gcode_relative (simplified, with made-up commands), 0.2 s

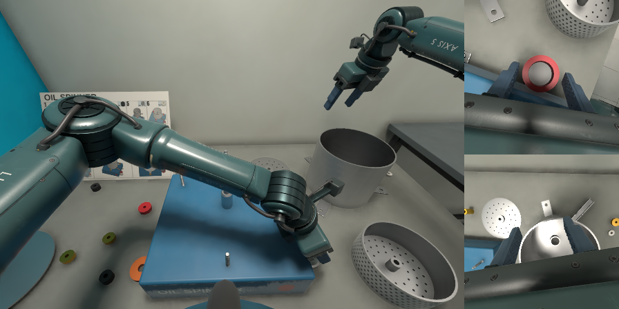R 638 -339 261, 33 8 -94, 25 -97 1, 65. L 319 -192 80, 9 -50 -86, -99 -16 0, 67. Base. Head -2 38. Camera 116 -3 486, 79 -3 -62, -3 -100 0

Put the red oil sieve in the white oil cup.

T2 G91 G1 X0.2 Y0.1 Z26.4 A0.5 B-0.1 C-1.6 S67.5
